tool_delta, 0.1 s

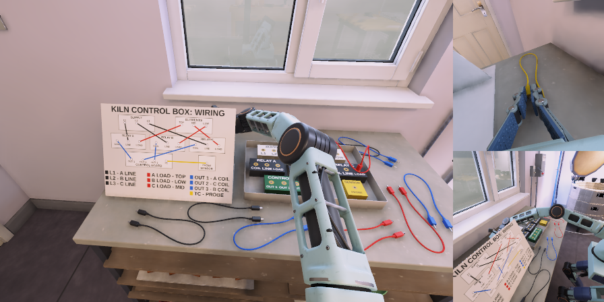R -152 555 742, -84 50 21, 24 0 97, 11. Base. Camera 588, 0 63 77, 100 0 0

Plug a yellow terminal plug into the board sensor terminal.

R519504451500499500489 B500500500
